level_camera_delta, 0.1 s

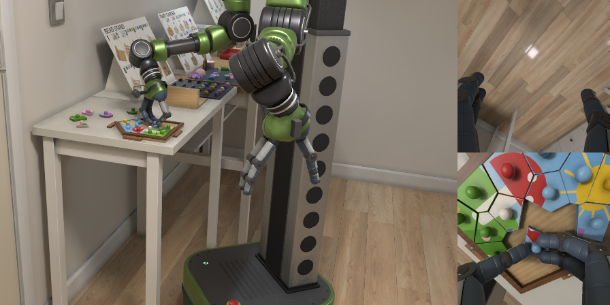R -205 573 1755, 4 100 -4, -72 5 69, 10, tips 0 -14 129, 12 13 130, -12 13 130. L 125 419 982, 0 100 0, 92 0 38, 126, tips 0 75 145, 12 -74 147, -12 -74 147. Base. Camera 589, 2 35 94, 100 -6 0

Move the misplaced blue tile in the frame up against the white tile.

R500502500500500500499t500502500i500498500m500498500 L500500500500500500500 B500500500
